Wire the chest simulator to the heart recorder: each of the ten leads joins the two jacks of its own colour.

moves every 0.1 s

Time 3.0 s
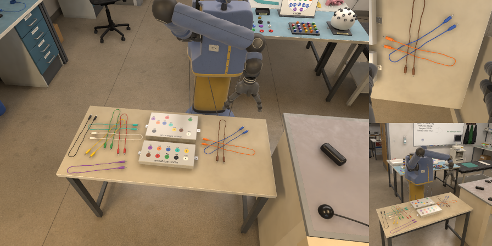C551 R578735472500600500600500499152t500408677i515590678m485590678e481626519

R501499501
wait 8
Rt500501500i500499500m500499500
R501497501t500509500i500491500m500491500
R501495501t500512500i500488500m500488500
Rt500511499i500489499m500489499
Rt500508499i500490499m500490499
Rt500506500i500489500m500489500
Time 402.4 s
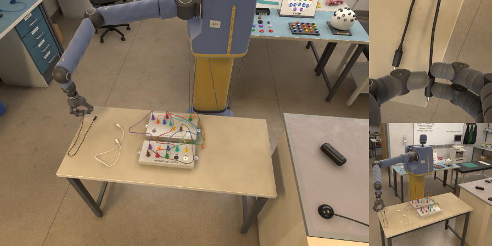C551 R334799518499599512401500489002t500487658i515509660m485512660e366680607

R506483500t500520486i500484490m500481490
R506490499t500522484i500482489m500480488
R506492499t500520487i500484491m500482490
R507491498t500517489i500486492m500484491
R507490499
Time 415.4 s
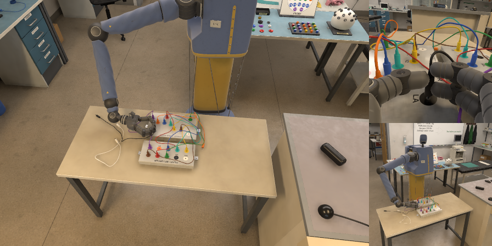C551 R455796485597513479479499402001t500487660i515509661m485512661e372694586

R496504502
R496505502
R497506502
R498508502
R498509502
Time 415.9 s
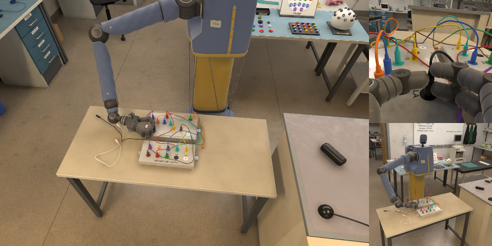C551 R454798485597513479479498402001t500486660i515509660m485511662e373695585

hold
R499506502
hold
hold
R500502501t500523483i500482489m500480487
R500500501t500512491i500493494m500490492
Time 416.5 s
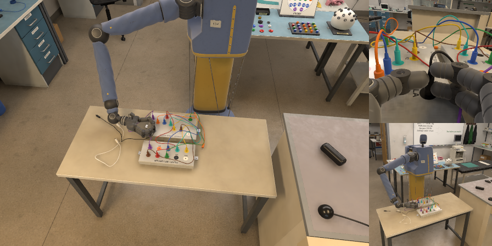C551 R454798485597513479479499402001t500486660i515508660m485511662e373696585

R500499501t500499497i500506499m500503497
Rt500494499i500510500m500507498
Rt500493500i500511501m500508499
R501498501500500501500t500494500i500507501
R498496502t500498500i500502500m500502500
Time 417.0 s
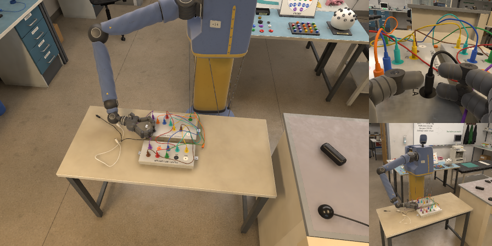C551 R454798484597513479479499402017t500480659i515519660m485519660e372695586

R495494503
R492489503
R491483503
R493472502
R496463501501500501500
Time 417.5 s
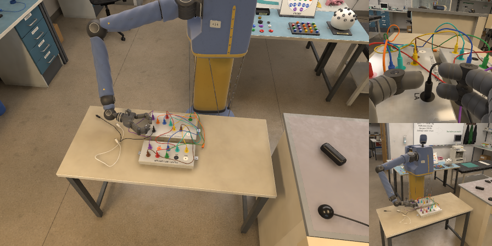C551 R449792485597514478478499402017t500480658i515519660m485519660e370691591

R492464497504500505500
R485471495508501510500
R481476494510501512500e495481515
R481480494511501514500e497484512
R481487494513502516500
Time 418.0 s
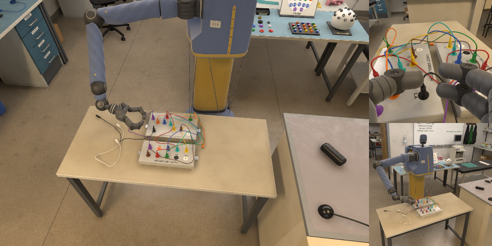C551 R441777483592535480475510404017t500480658i515519660m485519660e367679601

R482491493514503518500
R482494494514503520500
R478495492517505524500
R473495490520508529500
R470495488522510533500
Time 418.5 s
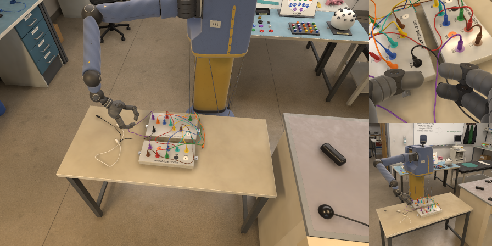C551 R427776478567573487457524413017t500480658i515519660m485519660e367672597

R469496487522512536500e512476451
R468501486520514537500e518475443
R468507486518515539500e523477436
R467517487515515537500e527483434
R465526485511513534500
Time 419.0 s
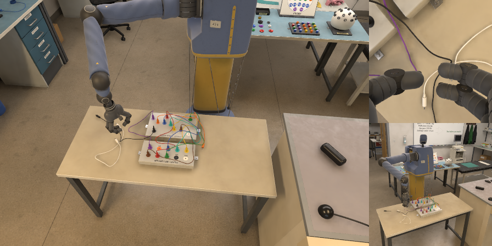C551 R408782472509599505424510436017t500480658i515519660m485519660e376661571

R467536487507509525500
R472543490503504513500
R481543495
R492537499e508514485
R500524500e506509489
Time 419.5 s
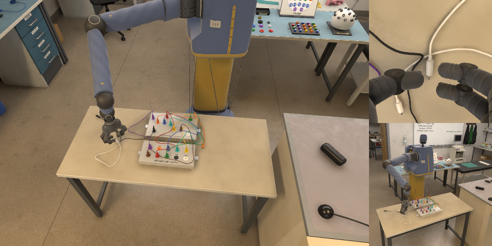C551 R397802468493599510420501440017t500480658i515519660m485519660e384666555

R502510500499500501500
hold
hold
R501500501
R501508501
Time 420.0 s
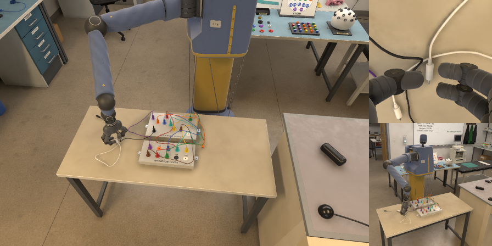C551 R397804468493599510420500440017t500480658i515519660m485519660e384667554

R501517502500499500500e502516495
R501519502e501522496
R501516501
R500510500
R501506501
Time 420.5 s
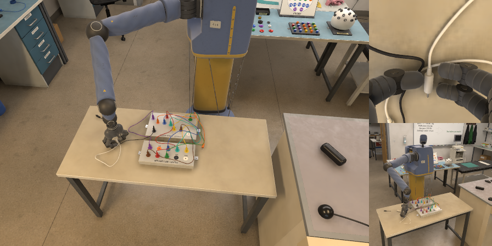C551 R397813468493599510420501439017t500479658i515519660m485519660e385673553

hold
R501503501
Ri500499501
hold
R501503501499499500500t500501502
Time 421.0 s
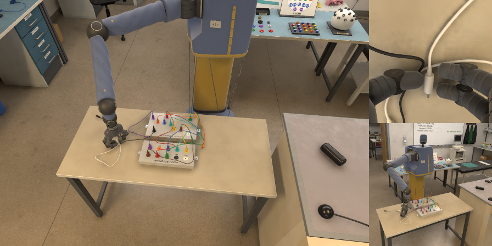C551 R397813468493599509421500439017t500479658i515519659m485519660e385673553

R500501502495499497500t500501502
R499499502491500493500
R494499500492501494500t500500502i500499501
R492500496497500498500
R496500495505500504500
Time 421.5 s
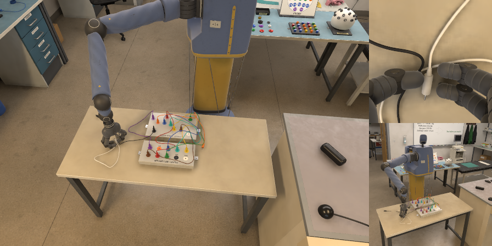C551 R395813467500600500421500439017t500480659i515518661m485519660e380674561

R501500498509500508500i500500499
R503502499507500507500
R501503501
R499503503
R499503503
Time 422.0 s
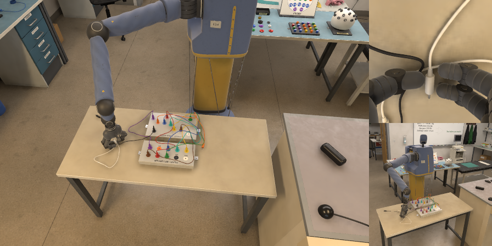C551 R395813467493599509421500439016t500480658i515519660m485519660e385674553

hold
Ri500500501
Rt500499502
Rt500499501i500496501m500496500
hold
R500502503t500499500i500500501m500496500
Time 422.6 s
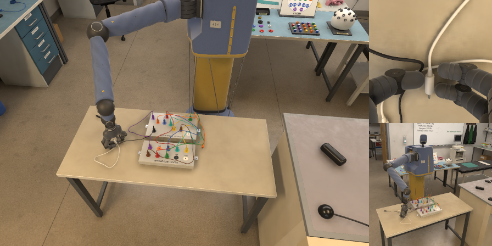C551 R395813466493599509421500439015t500480658i515518660m485517660e385674553

R501502503i500501500m500496500
Rm500496500
Rm500496500
Ri500501501m500496500
R500499502m500496500
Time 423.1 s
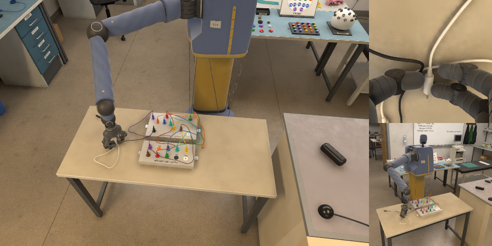C551 R395813467493599509421500439012t500481657i515519659m485511660e385674553

R500496502m500496500
R501491502m500495501
R501485501t500499501m500495500
R501479501m500498500e500491499
R501477502t500511495i500492497m500493495
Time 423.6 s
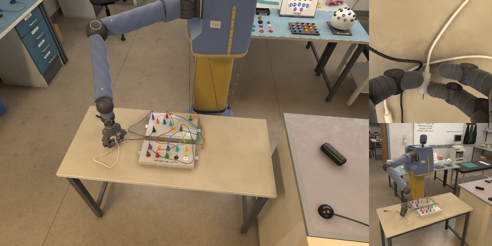C551 R394808467493599509421500439012t500479659i515520660m485506661e384672554

R501484501t500520489i500485492m500487490
Rt500525484i500482490m500481486
Rt500521486i500488493m500477484
R501499501t500516491i500492497m500480485
Rt500513495i500492499m500486491
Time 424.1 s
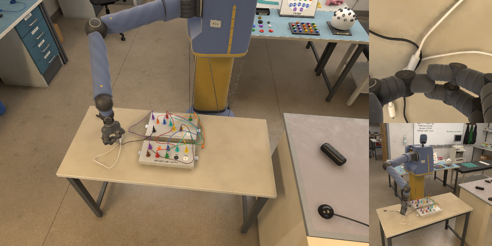C551 R394805467493599509421500439000t500494651i515505652m485502657e384670555

Rt500513494i500492498
Rt500513493i500491497
Rt500514492i500490496
hold
Rt500509495i500494497m500490492
Rt500496501i500505502m500503498
Rt500485505i500514505m500514501
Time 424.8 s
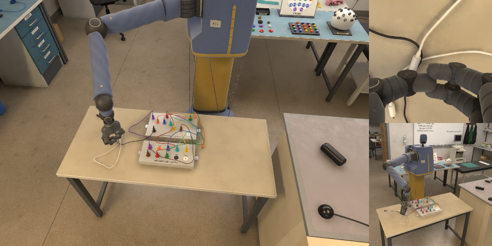C551 R395805467493599509421500439000t500496653i515505656m485504659e384670555

Rt500483506i500515505m500516502
Rt500487504i500511503m500513502
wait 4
Rt500501500i500499500m500499500
hold
hold
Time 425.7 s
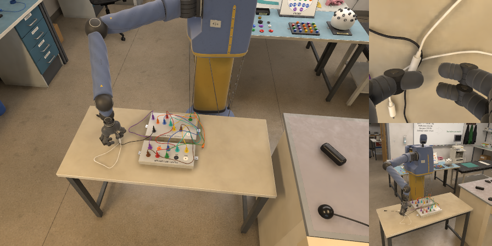C551 R395805467493599509421500439017t500479658i515519660m485519660e384670555

R501495501
R501492502
R501493502
R501496501
hold
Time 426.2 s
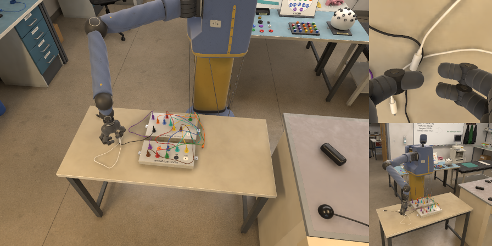C551 R395803467493599509421500439017t500480658i515519660m485519660e383669556

hold
R507503502501509500500
R513508502500517500500
R512508501500515500500e504514495
R507503501500508500500e501518500
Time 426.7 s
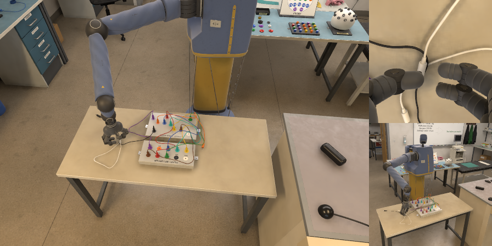C551 R398806467494599511412500453017t500480658i515519660m485519660e384672554

R504501502500504500500e499522504
R504501502500504500500e499524505
R506501500500504500500e501527502
R507501499500503500500e502532502
R504501501500503500500e501536507
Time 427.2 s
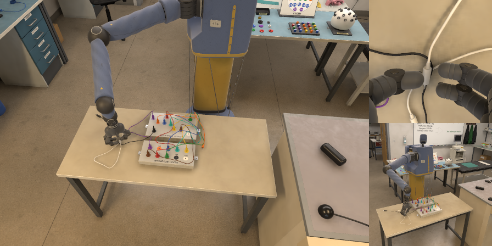C551 R400807467495599511409500460017t500480658i515519660m485519660e384685557

R500500504500503500500e500531509
R499499504500502500500e501519504
R500499501500501500500
hold
hold
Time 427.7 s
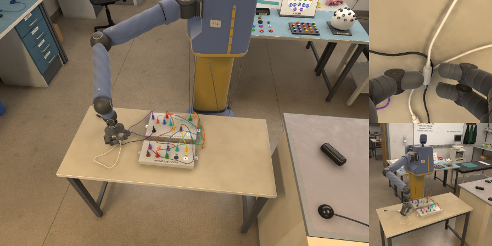C551 R400808468496599511407500463017t500480658i515519660m485519660e383693560

hold
R501487501497493498500e495489505
R499476503496486497500e490476512
R494469510496487498500e487472517
R488471518499491499500e488475519
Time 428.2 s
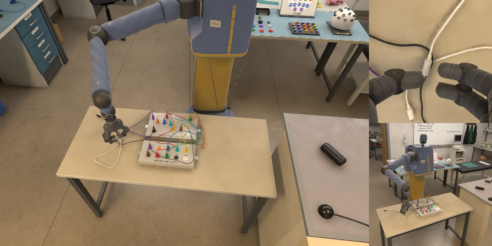C551 R399800469497600507413501450017t500480658i515519660m485519660e379684565

R477481530500492500500e486480526
R469492541501490501500
R464498548501489501500
R463499549501489501500
R463498548501488501500
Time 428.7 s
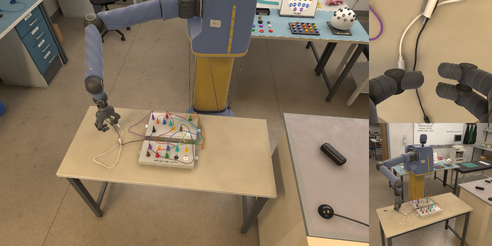C551 R382796490494600507424500435017t500480658i515519660m485519660e371678586

R464498548501488501500
R463498548501488501500
R463498548501488501500
R465500546501489502500
R469504542501491502500
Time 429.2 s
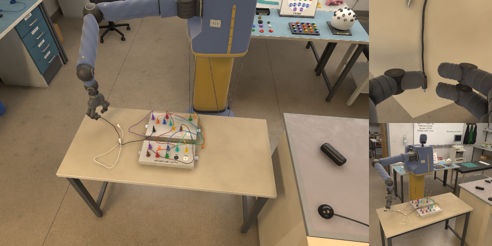C551 R364796512492599506439500421017t500480658i515519660m485519660e365674610

R480514527501494501500
R491521512
R499517502
hold
hold
